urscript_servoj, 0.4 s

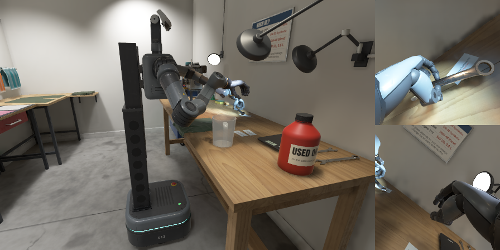R joints 4 55 -26 140 -3 -56 58, 534 -169 222, 56 10 -82, 81 13 57, 20, tips 17 29 124, 25 65 125, 6 65 124, -14 66 121. L joints 70 47 -91 71 52 -41 69, 749 218 28, 0 0 -100, -100 -10 0, 4, tips 16 -30 109, 25 -56 108, 6 -44 67, -13 -42 60. Torso joints 637. Base. Camera -52 -1161 389, 23 92 -31, 97 -24 0
servoj([0.0643, 0.9578, -0.4465, 2.4520, -0.0603, -0.9819, 1.0042]) # right
rq_move(203) # right
set_thumb([0.017, 0.029, 0.124]) # right
set_index([0.025, 0.065, 0.125]) # right
set_middle([0.006, 0.065, 0.124]) # right
set_ring([-0.014, 0.066, 0.121]) # right
servoj([1.2304, 0.8274, -1.5968, 1.2397, 0.9087, -0.7113, 1.1966]) # left
rq_move(245) # left
set_thumb([0.016, -0.030, 0.109]) # left
set_index([0.025, -0.056, 0.108]) # left
set_middle([0.006, -0.044, 0.067]) # left
set_ring([-0.013, -0.042, 0.060]) # left
set_torso([0.637])
set_base([0.000, 0.000, 0.0000])

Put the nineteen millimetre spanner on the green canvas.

servoj([0.0618, 0.9584, -0.4454, 2.4542, -0.0615, -0.9817, 1.0045]) # right
servoj([1.2309, 0.8300, -1.5962, 1.2437, 0.9076, -0.7128, 1.1980]) # left
rq_move(255) # left
set_thumb([0.020, -0.047, 0.099]) # left
set_index([0.024, -0.045, 0.102]) # left
set_middle([0.006, -0.045, 0.065]) # left
set_ring([-0.013, -0.043, 0.058]) # left
set_base([-0.067, 0.000, 0.0001])
